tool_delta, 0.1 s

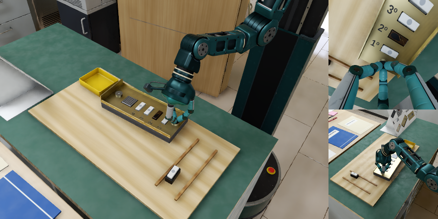R 66 669 641, 0 100 1, 55 -1 83, 6, tips 0 -11 152, 10 6 152, -9 5 152. Base. Camera 1591, 3 70 71, 100 -4 0

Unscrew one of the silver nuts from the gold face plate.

R499500512501500458501t500499500i500501501m500501500
